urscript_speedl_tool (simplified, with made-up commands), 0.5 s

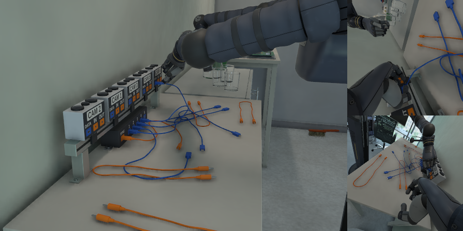R 139 263 1494, 16 98 -7, -32 -2 -95, 15, tips 17 26 106, 17 68 107, 6 44 74, -10 40 66, -21 39 59. L -32 280 1255, -62 78 11, -24 -5 -97, 6, tips 17 -32 106, 18 -62 108, 6 -43 74, -10 -40 66, -21 -39 59. Base. Camera 397, 0 31 95, 100 -1 0

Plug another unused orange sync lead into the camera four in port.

right: speedl(in_tool([0.000, 0.000, 0.000, 0.00, 0.00, 0.00]), a=5)
right: rq_move(213)
right: set_thumb([0.000, 0.000, 0.000])
right: set_index([0.000, 0.000, 0.000])
right: set_middle([0.000, 0.000, 0.000])
right: set_ring([0.000, 0.000, 0.000])
right: set_little([0.000, 0.000, 0.000])
left: speedl(in_tool([0.011, 0.002, -0.080, 0.00, 0.00, 0.00]), a=5)
left: rq_move(224)
left: set_thumb([0.000, 0.007, 0.000])
left: set_index([-0.002, -0.009, 0.000])
left: set_middle([0.000, 0.000, 0.000])
left: set_ring([0.000, 0.000, 0.000])
left: set_little([0.000, 0.000, 0.000])
set_base([0.000, 0.000, 0.000])
